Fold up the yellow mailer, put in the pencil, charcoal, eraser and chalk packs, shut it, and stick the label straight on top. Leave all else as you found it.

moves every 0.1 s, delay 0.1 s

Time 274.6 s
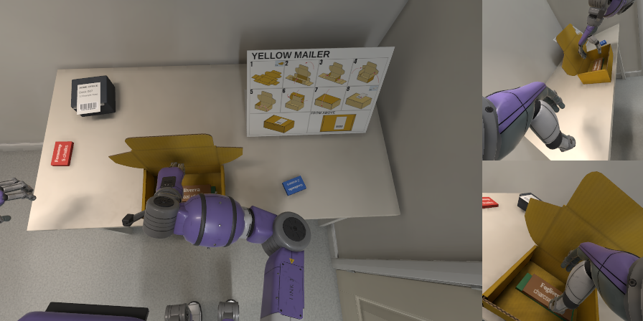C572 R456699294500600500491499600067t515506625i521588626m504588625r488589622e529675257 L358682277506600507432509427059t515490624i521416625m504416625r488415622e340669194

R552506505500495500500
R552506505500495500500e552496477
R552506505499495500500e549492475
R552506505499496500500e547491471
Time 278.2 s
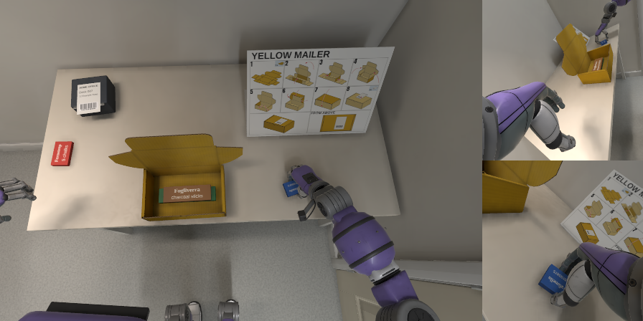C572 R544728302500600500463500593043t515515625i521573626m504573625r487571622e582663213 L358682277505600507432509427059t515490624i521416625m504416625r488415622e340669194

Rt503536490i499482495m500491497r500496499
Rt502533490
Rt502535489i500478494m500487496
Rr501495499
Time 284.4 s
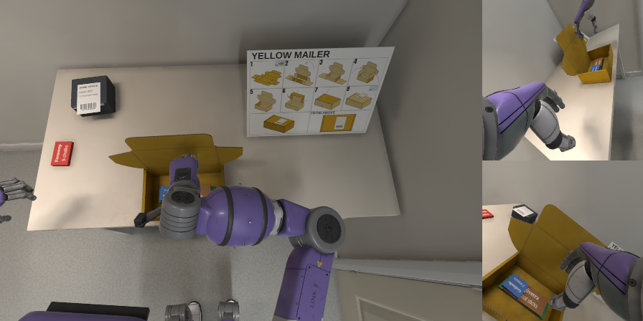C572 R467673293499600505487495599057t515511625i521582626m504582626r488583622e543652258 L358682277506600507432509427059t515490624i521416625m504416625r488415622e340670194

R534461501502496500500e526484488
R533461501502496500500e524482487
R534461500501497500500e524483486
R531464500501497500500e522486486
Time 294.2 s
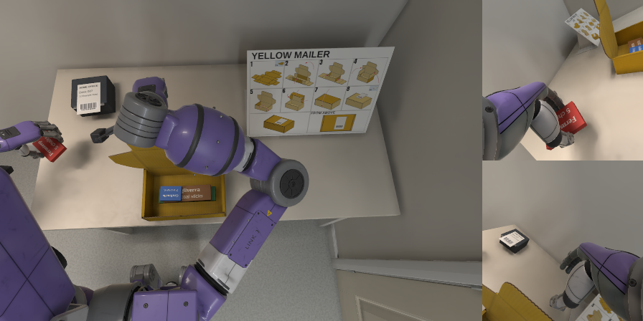C572 R451648325499600508479491597057t515511625i521582626m504582626r488583622e521642280 L360697322506600506432509427050t515485624i521420625m504420625r488421621e315684240

B471469503
Lt499465490i500520496 B469466503
B467464503
B466464503
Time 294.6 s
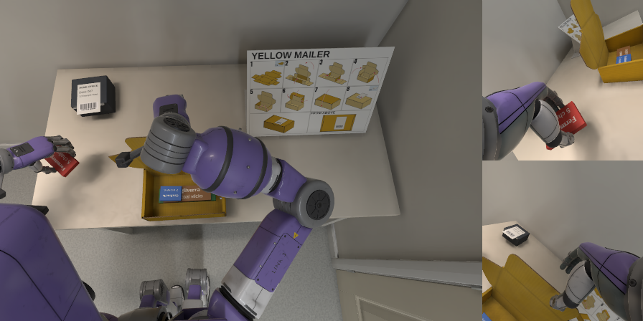C572 R464648313498600509479491597057t515511625i521582626m504582626r488583622e535642269 L373697309506600506433509427050t514485624i521420625m504420625r488420621e330684227

B468466503
B469467503
Lt503465491i499519497r500505500 B471469503
B475473503
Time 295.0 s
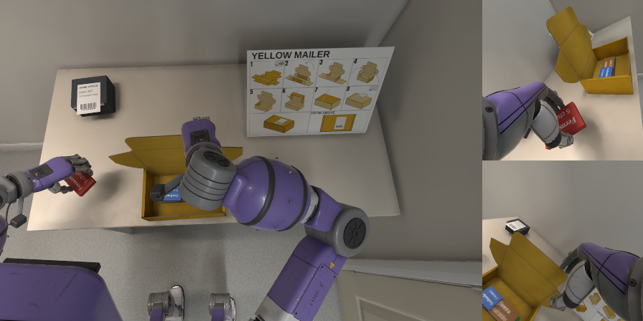C572 R478648300498600509478491597057t515511625i521582626m504582626r488583622e549642257 L388697295506600506433509426050t513485624i521421625m504420625r488420621e344684213

B479478502
B485485502
B491491501
hold
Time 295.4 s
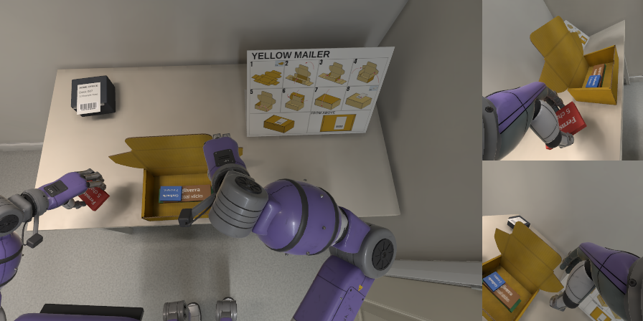C572 R487648292498600509477491597057t515511625i521582626m504582626r488583622e556642251 L396697287506600507434509426050t514485624i521421625m504420625r487420622e352684206

hold
hold
hold
hold
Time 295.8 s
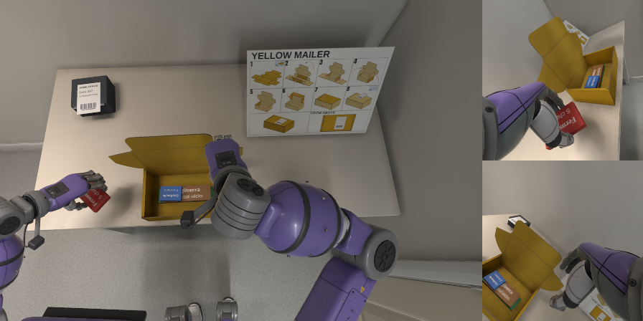C572 R486648292498600509477491597057t515511625i521582626m504582626r488583622e556642251 L396697287506600506434509426050t514485624i521421625m504420625r487420622e351684206

R515518499500492500500t500499500i500502500m500502500r500502500
R529536499500484500500 Lt503465490m500512497
R536543498500481500500
R536542497500481500500t500499500
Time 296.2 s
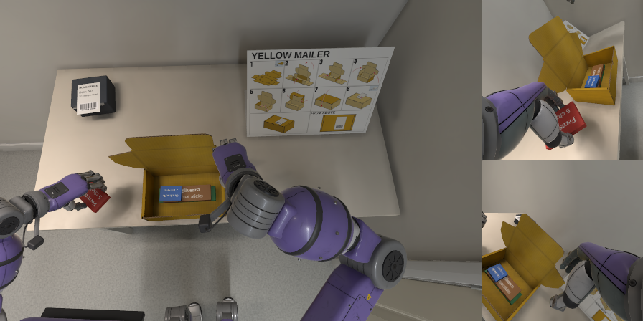C572 R494658292497600508463491592059t515510625i522584626m504584626r488585622e569651239 L396697287506600506434509426050t514485624i521420625m504420625r487420622e352684206

R534542497500482501500
R534542498500482501500
R535542498500482500500
R535543498500481500500
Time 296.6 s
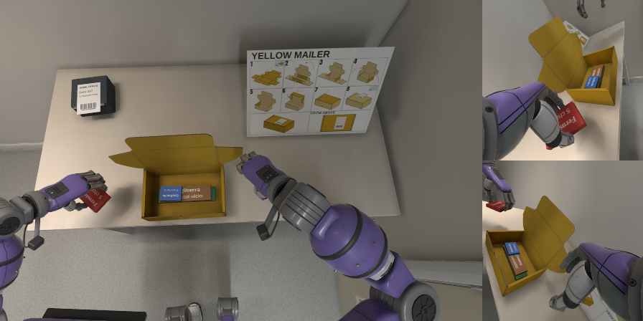C572 R509676290494600507439491579060t515510625i521584626m504584626r488585622e581655220 L396697287506600507434509426050t514485624i521420625m504420625r487420622e352684206

R535543498500481500500
R533539499500483500500
R520524499500489500500
R508510499
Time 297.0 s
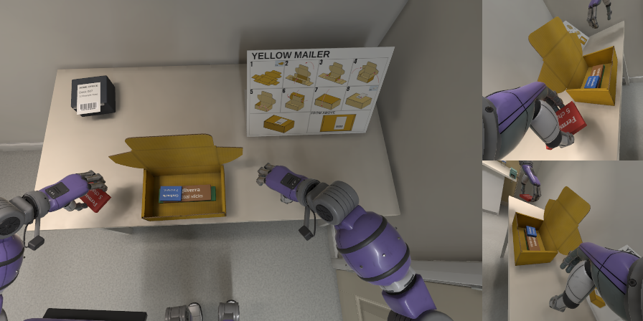C572 R523693289493600505421491561060t515510625i521584626m504584626r488585622e584654211 L396697287506600506434509426050t514485624i521420625m504420625r487420622e352684206

hold
hold
L521500503499493500500
L543501506498486501500
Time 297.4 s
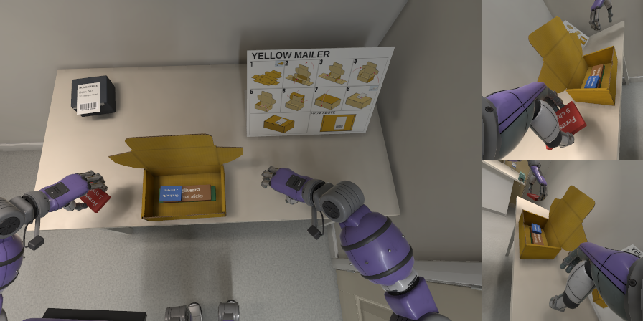C572 R524694289493600505420491559060t515510625i522584626m504584626r488585622e584654211 L397697287506600506435509425050t514485624i521420625m504420625r487420622e353685207

L553501508499483501500
L552501508499483501500
L552501507499484500500
L552500507499484500500
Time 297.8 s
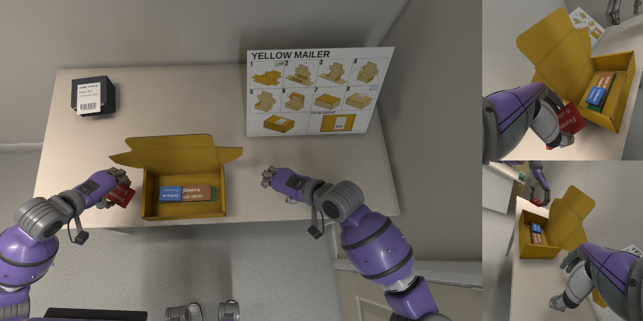C572 R524694289493600505420491559060t515510625i522584626m504584626r488585622e584654211 L418698290503600505455506411050t514485624i521420625m504420625r487420622e365690221

L553501507498483500500
L552501508498483501500
L551501508498484501500
L551501507499484501500
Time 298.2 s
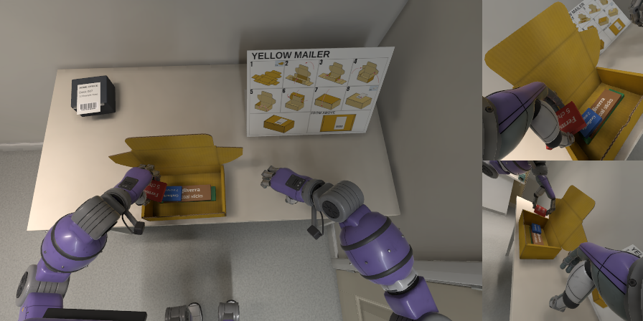C572 R524694289493600505420491559060t515510625i522584626m504584626r488585622e584654211 L441698293501600502478502402050t514485624i521420625m504420625r487420622e385693235

L551501507499484501500e549494525
L548504506499484500500e539484525
L537516505499488500500e521485517
L522529504499493500500e505491508
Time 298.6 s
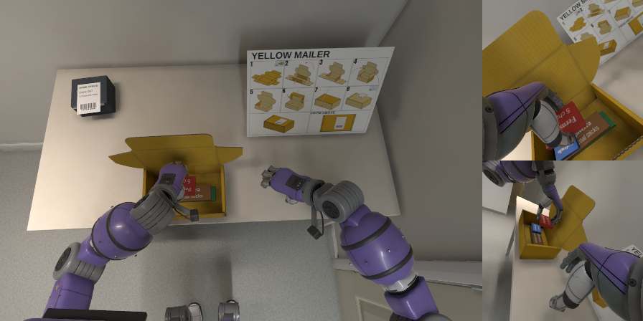C572 R524694289493600505420491559060t515510625i522584626m504584626r488585622e584654211 L462700295500600500502500400050t515485624i521420625m504420625r487420622e402688245

L510540502e492496501
L502543500e488505494
L500536499e492509491
L500521499t503465490
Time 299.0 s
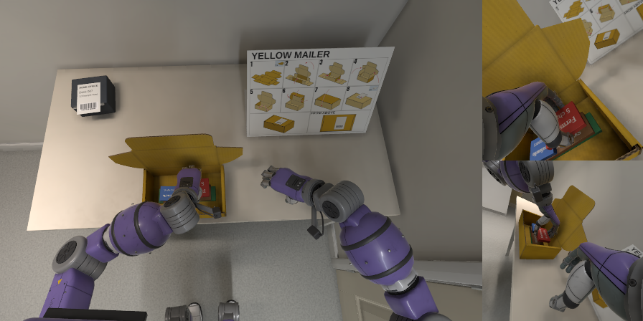C572 R524694289493600505420491559060t515510625i522584626m504584626r488585622e584654211 L466717296499600499506499400050t515485624i521420625m504420625r487420622e399689244

L499510500
hold
hold
hold
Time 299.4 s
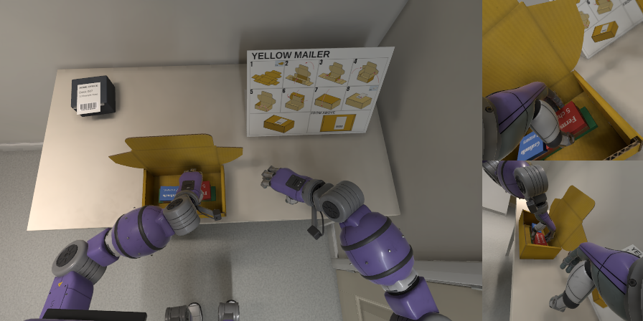C572 R524694289493600505420491559060t515510625i522584626m504584626r488585622e584654211 L466720296500600500505500400050t515485624i521420625m504420625r487421622e399690243

L500501500t501482497i500510499m500506499r500503500
Lt499500500i500501500m500501500r500500501
Lt500501500i500499500m500499500r500499500
Lt500501500i500498500m500498500r500498500
Lt500501500i500498500m500497500r500497499
Lt500502500i500497500m500497500r500497500
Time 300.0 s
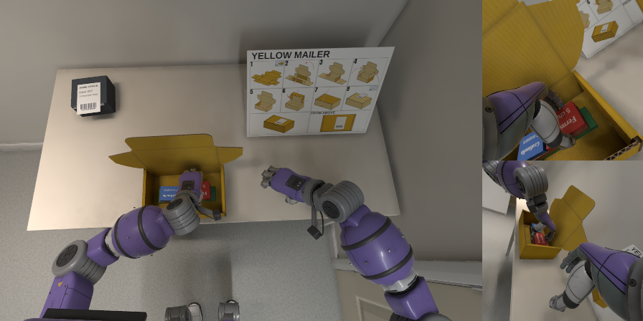C572 R524694289493600505420491559060t515510625i522584626m504584626r488585622e584654211 L466720296500600500505500400055t515488624i521418625m504418625r487419622e399690243

Lt500509500i500492500m500492500r500492500
Lt500507500i500493500m500494500r500494500
Lt500504500i500497500m500497500
Li500501500
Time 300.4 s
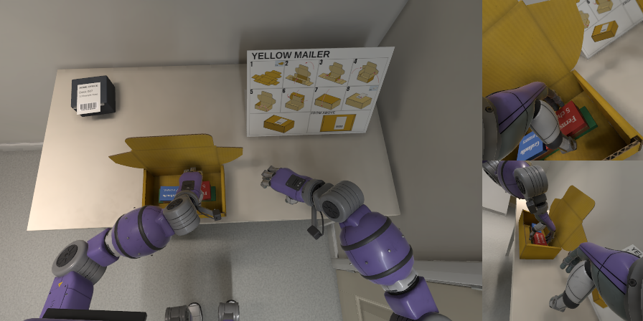C572 R524694289493600505420491559060t515510625i522584626m504584626r488585622e584654211 L466720296500600500505500400068t515495624i521412626m504412625r487412622e399690243

Lt500499500
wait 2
R494499511498507503500t500505500i499495500m500494500r500495500 L500491500
R489498522496513505500t500510500i499490500m500488500r500489500e492507519 L498484500500501500500t500497500i500502500m500503500r500502500
R487498526495515506500t500511500i500489500m500488500r500488500e491509520 L491487500501507501500t500492500i500508500m500508500r500508500
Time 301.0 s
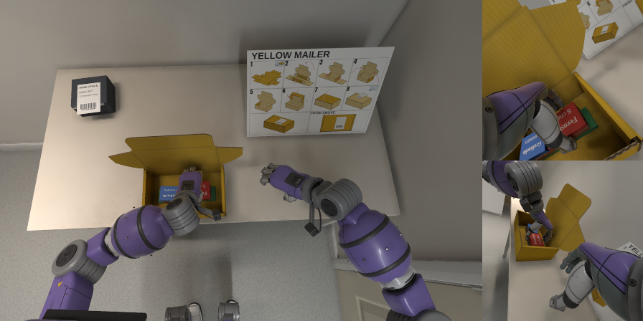C572 R521694294489599503426490567050t515514625i521580626m504579626r488580622e583656214 L465717296500600500505500400066t515494624i521413626m504413625r487412622e399689244

R488497526495516507500t500511500i500488500m500487500r500488500 L482495499501513502500t500488500i500512500m500512500r500512500
R488497525496516507500t500510500i500493500m500494500r500495500 L478499498500517502500t500489500i500512500m500512500r500512500
R488497525496516507500t500503500i500493500m500495500r500494500 L477500497500518501500t500490500i500512500m500512500r500512500
R487497526495516507500t500504500r500496500 L477500498500518501500t500491500i500511500m500511500r500511500
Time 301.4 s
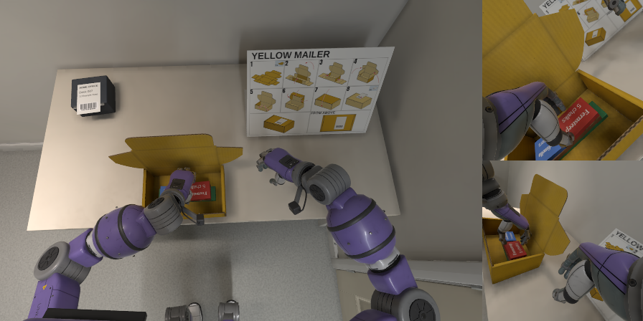C572 R516692305479598499445489583027t515525625i521568626m504567626r488569622e578660223 L457715295498600501482501402039t515481624i521427626m504427625r487426622e387687241

R487498526495517507500t500504499i500496499m500497499 L477500498500517502500t500491500i500506500m500505500r500506500
R488498525496517506500t501511497i500493498m500496498 L477500498500517502500t500497500i500504500m500504500r500504500
R489498524496515506500t500501500i500500499m500500499 L478499498500516501500t500496500e472488489
R492498515498509504500i500502501m500501501 L486499499500510500500t500495499i500505499m500503499
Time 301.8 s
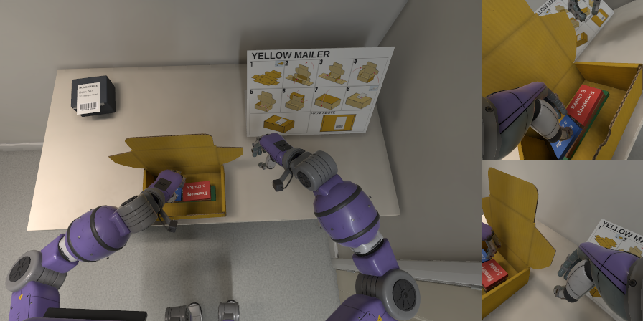C572 R510691315469595498467491594016t516532623i521562624m504564624r488566622e572663231 L447715295495600502458500409025t515474625i521434626m504434626r487434622e374683236

Rt499496501m500502501 L495500500500504500500t500498500i500501500m500501500
R501500500500501500500
hold
hold
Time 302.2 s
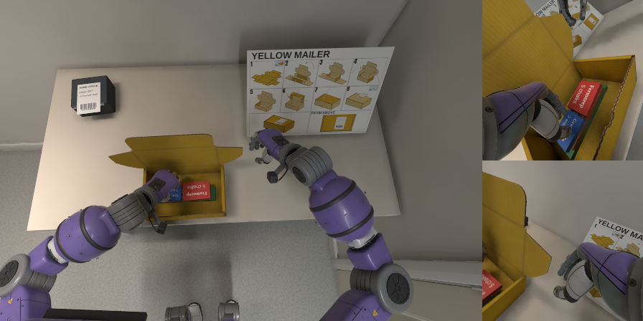C572 R510691317468595499471491595022t515528624i521565626m504565625r488566622e571663232 L446715295495600503455500411022t515472625i521435626m504435625r487434622e372683235

hold
L500504500
L500507500
L500509500
L500510500
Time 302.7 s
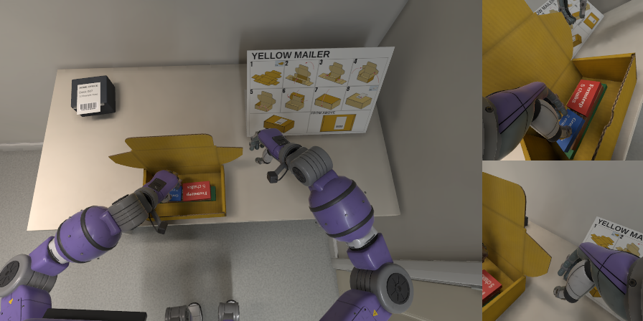C572 R510691317468595499471491595022t515528624i521565626m504565625r488566622e571663232 L446716295496600503455501411022t515472625i521435626m504435625r487434622e373683235

Li500499500
R500501501 L499510499t500499500
hold
hold
Li500499500
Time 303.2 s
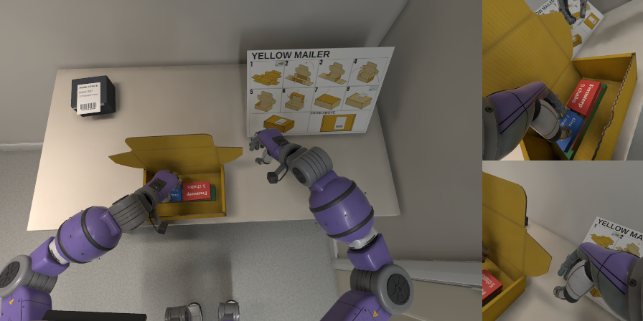C572 R510691316468595499471491595022t515528624i521565626m504565625r488566622e571664232 L446717295496600503455501411022t515472624i521435625m504435625r487434622e373683235

hold
R500501502
Li500499500
hold
R500500502
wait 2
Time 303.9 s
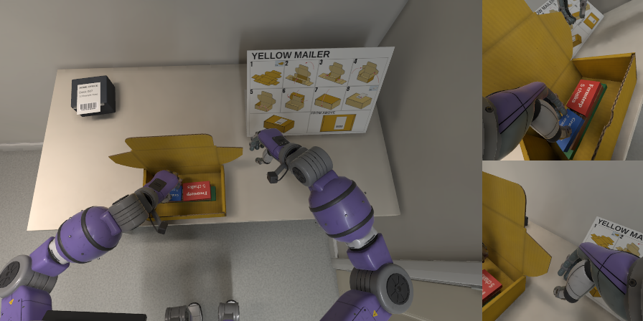C572 R510691317468595499471491595022t515528624i521565626m504565625r488566622e571664232 L446717295496600503455501411022t515472624i521435625m504435625r487434622e373683235

R483505499
R469509495 Li501499501
R474508484
R489502473
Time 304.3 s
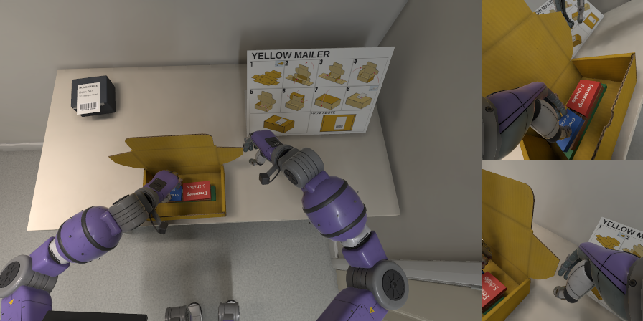C572 R502693315468595499470491595022t515528624i521565626m504566625r488566622e570666234 L446717295496600503455501411022t515472624i521435625m504435625r487434622e373683235

R493500469i500500499
R488500469 Lt500499501
R480499474e505497495
R475499479i500498500 Li500499501
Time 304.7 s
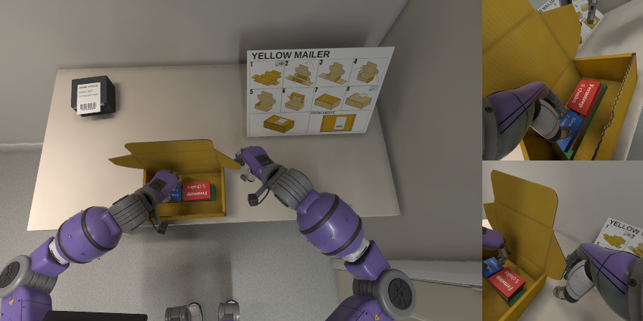C572 R497693302468595499471491595023t515528624i521567625m504566625r488566622e574665228 L446717295496600503455501411022t515472625i521435626m504435625r487434622e373683235

R470499485
R472500491i501498500
R501500497
R533500500 L499507499i500498500
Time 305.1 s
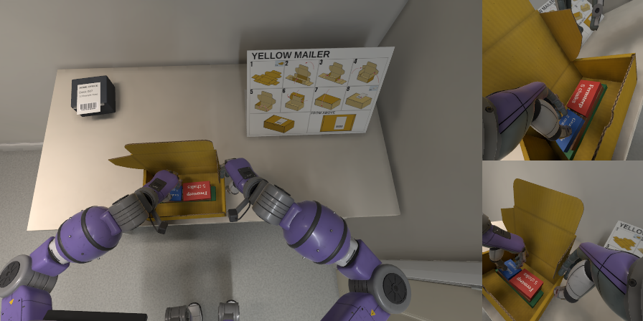C572 R487693296468595499471491595022t515528624i521565625m504566625r488566622e572666231 L446716295496600503455501411021t515471625i521435626m504435625r487434622e373683235

R547499497500499500500 L499488495499500501500
R543497491501498499500 L498466491t500501500
R531496487503493497500 L495451489501500499500t500501499i500500499
R519497485505487495500i499501500 L489453487500500497500i500501499
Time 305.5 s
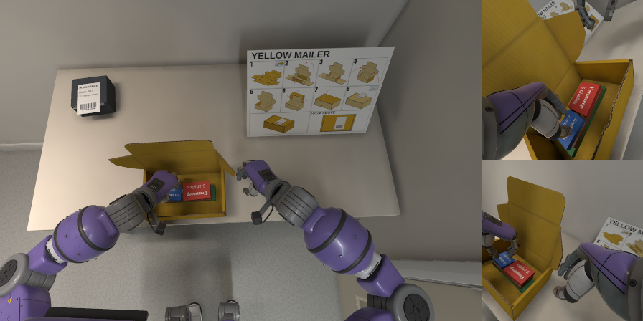C572 R504692293469595500468490594022t515528624i522565625m504566625r488566622e581658217 L446707292496600502455500411022t515471625i521433626m504435625r487434622e371679237

R509498485506485494500 L473468484499499492500e469485482
R502499485506485494500 L457481482498498486500e452488458
R487501486503488492500 L447490482498498484500e448488443
R472503488501491489500 L445493486498497485500e453483440
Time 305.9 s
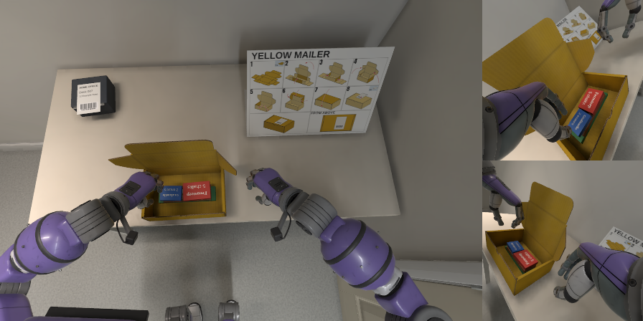C572 R508691287478597502448486584022t515528624i521566625m504566625r488566622e583656214 L433695285510600501457505410022t515472624i521434625m504435625r487434622e354673223

R458505491500494487500 L444495493498494489500
R450505494499495486500e466521553 L444496499498492493500
R449506501500498488500e458518554 L450498506498492495500
R449508507501501491500e452516551 L455498515498492495500
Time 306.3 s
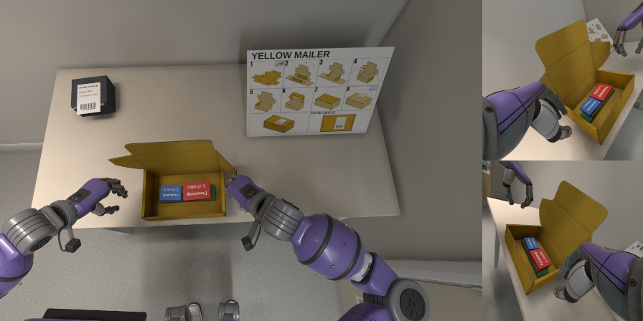C572 R490693284496600500439497579022t515528624i521566625m504566625r488566622e570664234 L410693283524597501466509406022t515472624i521434625m504435625r487434622e342664203

R451511514501504495500e451515543 L471498530498493496500
R456514518502505497500 L486498543499493497500
R466523519502504498500 L495498552499493497500
R477534517501503499500 L498498552500494497500
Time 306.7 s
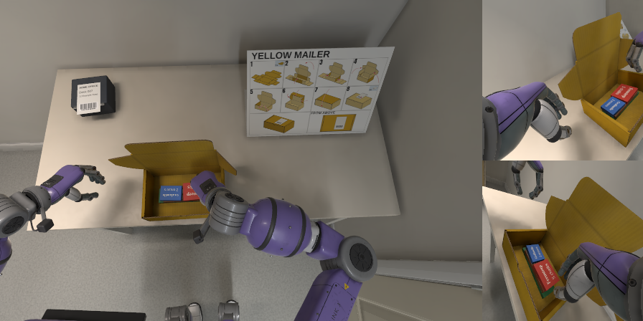C572 R471699290504600502444500583022t515528624i521566625m504566625r488566622e551671248 L400692297530595501477508403022t515472624i521434625m504435625r487434622e346668212

R487541514 L501499532500496499500
R493543511 L502499512
R498534506
R500523502
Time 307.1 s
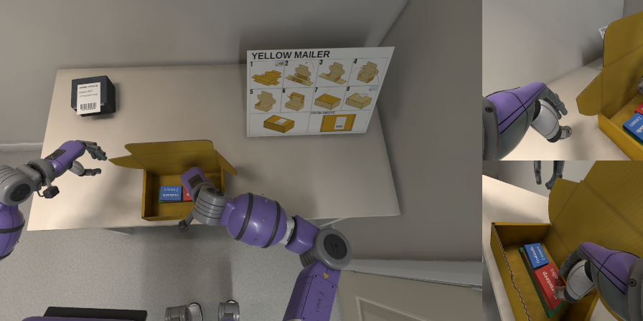C572 R465715296505600502445501584022t515528624i521566625m504566625r488566622e546678248 L400691309532595502482508402022t515472624i521434625m504435625r487434622e350670219

R501511501
hold
Ri501501501
Ri501502501
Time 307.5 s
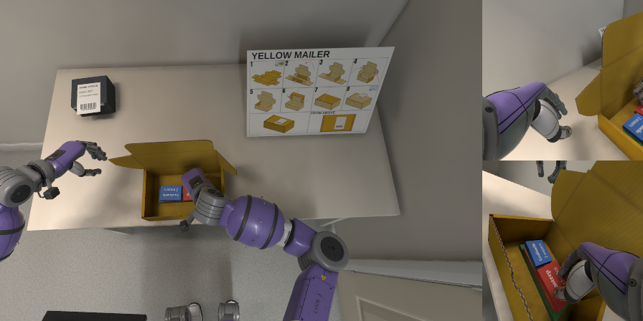C572 R465717296504600503445499584022t515527624i521564625m504566625r488566622e546679247 L400691309532595502482508402022t515472624i521434625m504435625r487434622e350670219

Rt501503500i501500500m500499500
Rt501507498i500498499m500498499
Rt501510498i500496499m500497499 L499501502
R502510499
Rt501509498i500496499
Rt501504499i500498500 L500500501
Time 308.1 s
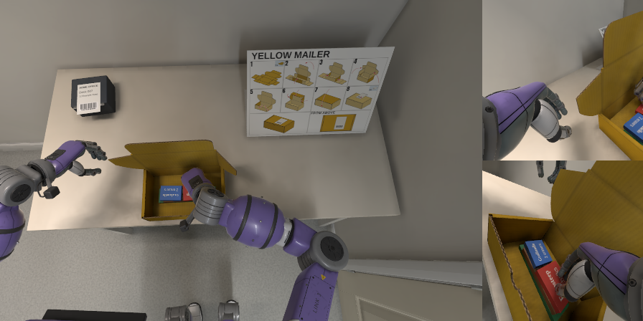C572 R465717296503600504445499584011t515536622i521561624m504563624r488566622e546679247 L400691309532595502482508402022t515472624i521434625m504435625r487434622e350670219

Rt500500501i500500501m500501500
R503509498499500499500t500496501i500502501
Rt500494502i500504502m500502501 L509503500
L526507499
Rt499493502i500505502 L531508492
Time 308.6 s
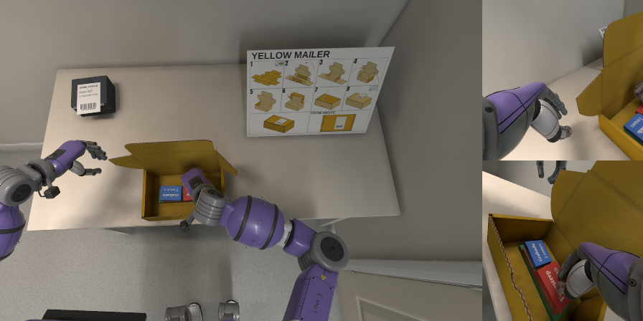C572 R465717296503600504445498584009t516537622i521559624m504564625r488566622e547679247 L402692309532595502482509402022t515472624i521434625m504435625r487434622e352671220

L522506480
Rt499493502 L513503472
L514502470
L521502473i500502500e494498490
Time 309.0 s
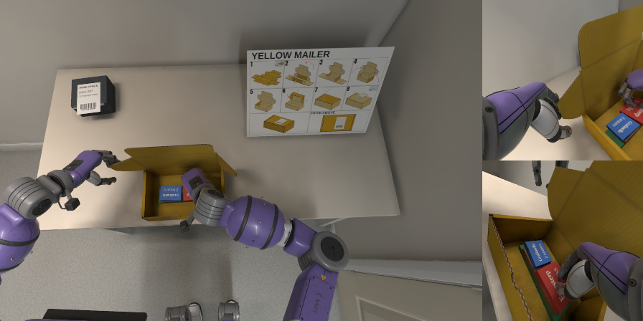C572 R465717296503600504445498584010t515536622i520559624m504564625r488566622e547679247 L411694300531595503482509402023t515472624i521433625m504435625r487434622e349672215

L527501479
L531500486i500503500
L533501493
Rt500493502 L514500496
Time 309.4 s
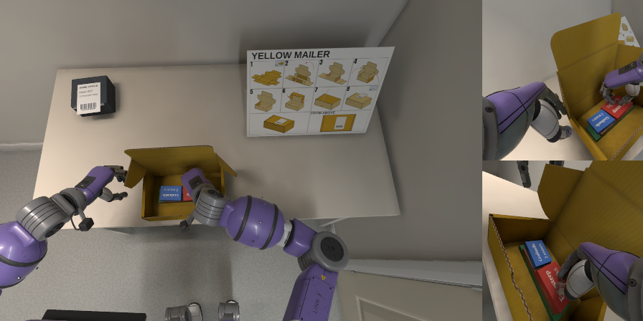C572 R465717296503600504445498584010t515536622i520560624m504564625r488566622e547679247 L422694292531595503482509402022t515472624i521434626m504435625r487434622e351674217

L479500497
L456499493500501500500
L453497487501502500500
L466496484502506502500i500499500
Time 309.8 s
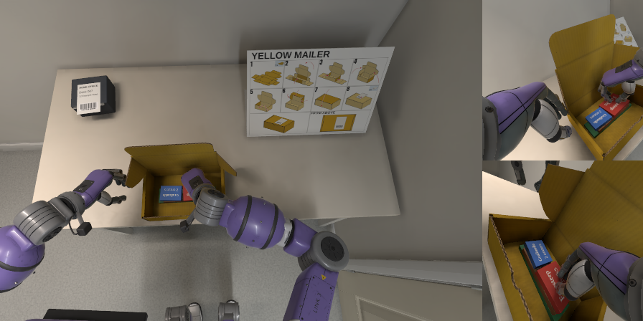C572 R465717296503600504445498584010t516536622i520560624m504564625r488566622e547679247 L413694289531595503481509402021t515472624i521436625m504435625r487434622e344668207

L478495484504511505500
Rm500501500 L487495485505515507500
L491496486505516507500
L493497490504513505500
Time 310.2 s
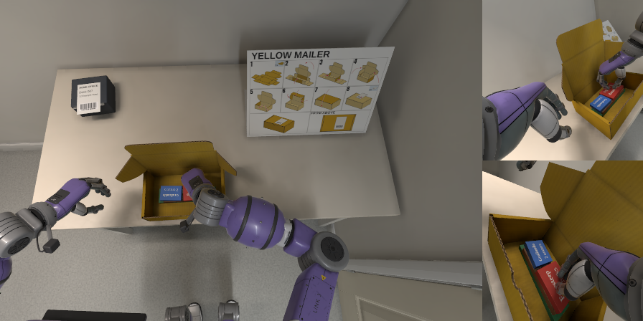C572 R465717296503600504445498584011t516536622i520560624m504564625r488566622e547679247 L404692282525597504464513408022t515472624i521435625m504435625r487434622e339660197

L497499496
hold
hold
L500500501
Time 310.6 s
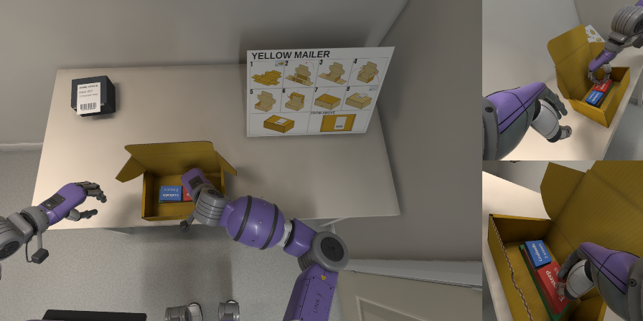C572 R465717296503600504445499584011t516536623i520560624m504565625r488566622e547679247 L403691280522597505456514411022t515472624i521435625m504435625r487434622e339659196

R504498497e503495501 Lt500506500i500494500m500494500r500494500
R504478493e505486505 L500500501500500501500t500511500i500488500m500488500r500490500
R503458493 L500500500t500516500i500484500m500485500r501489500
R502450492t500498500i500501500 Lt500517500i500483500m500484500r500487500
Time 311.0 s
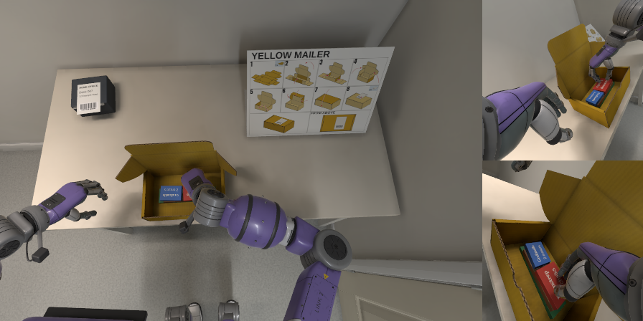C572 R466708294504600503445500584020t515530624i521564625m504565625r488566622e548674249 L403691280521598505456514411043t515482624i521424625m504424626r487425622e339659196

R500451494 Lt500514500i500487500m500487500r500487500
R500470498 Lr500489499
R500488500
hold
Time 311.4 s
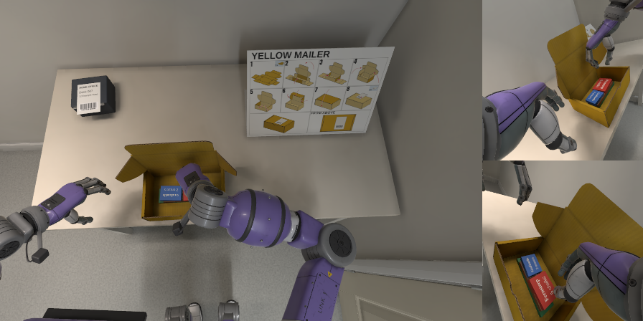C572 R466694293504600503445500584021t515528624i521565625m504565625r488566622e547669252 L403691280521598505456514411069t515495624i521411626m504411626r488411621e339659196

R500499500 Lr500499500
R499487500
R497470501
R496460502
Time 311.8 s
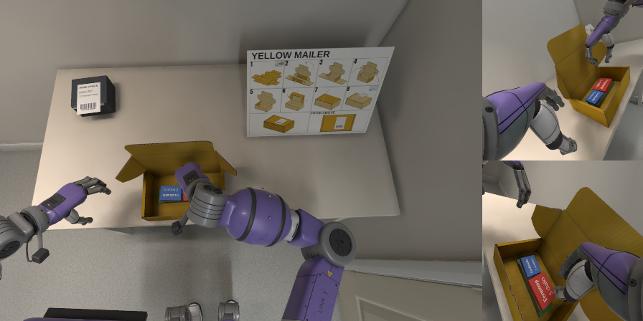C572 R465688293504600503445500584021t515528624i521565625m504565625r488566622e546666254 L403691280521598505456514411070t515496624i521411625m504411626r488410621e339659196

R496457502 L500501499
R496458503
R496457505t500501500i500499500r500499500
R495464506501504502500t500503499i500498499
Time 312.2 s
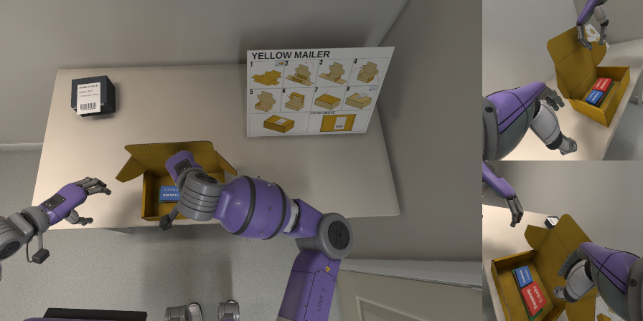C572 R464670294504600503445500584021t515529624i521565625m504565625r488566622e541656258 L403691280521598505456514411070t515496624i521411625m504411626r488410621e339658196

R495471507503509504500t500501500i501500500
R495477508504512506500m500499500e494487504
R495479509505514508500i500501501
R495482509505515508500
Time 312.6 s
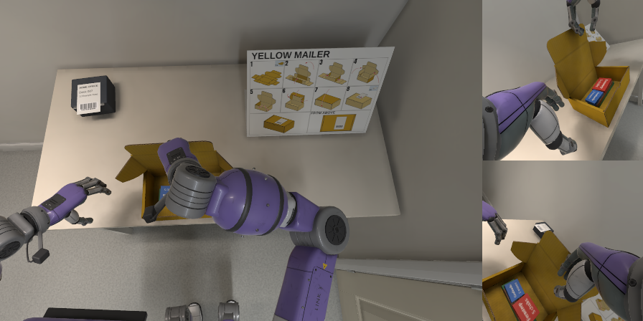C572 R461659298497600508460491591020t515530624i521565625m504564625r488565622e538651260 L403691280521598505456514411070t515496624i521411625m504411626r488410621e339659196

R495484510505515507500
R494485510505515507500
R494486509505514508500
R495490512505513507500
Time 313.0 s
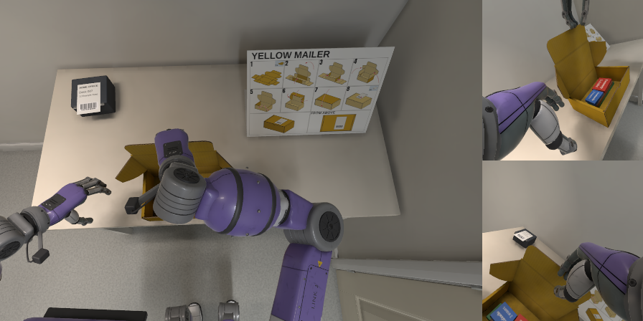C572 R458652302488598517482481597020t515529624i521564626m504564625r488565622e533648262 L403691280521598505456514411070t515496624i521411625m504411626r488410621e339659196

R495495515504511505500
R496499512503508504500
hold
R500501501
